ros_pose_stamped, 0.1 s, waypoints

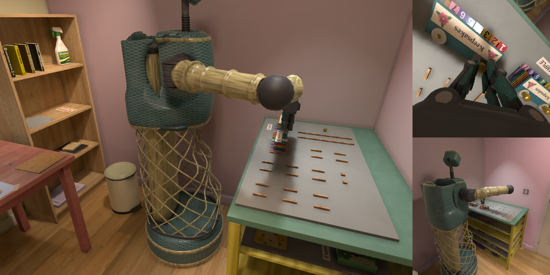R 603 -43 109, 1 0 -100, -24 97 0, 16. Base. Camera 470 -1342 632, -20 88 -43, 97 23 0
pose: {position: {x: 0.6031, y: -0.0427, z: 0.1087}, orientation: {x: -0.119, y: 0.993, z: -0.001, w: 0.003}}
gripper: {position: 0.0159}
base: {forward: 0.0000, left: 0.0000, turn_left: 0.000}

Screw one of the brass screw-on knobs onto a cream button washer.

pose: {position: {x: 0.6035, y: -0.0431, z: 0.1077}, orientation: {x: 0.011, y: 1.000, z: 0.002, w: 0.002}}
gripper: {position: 0.0087}
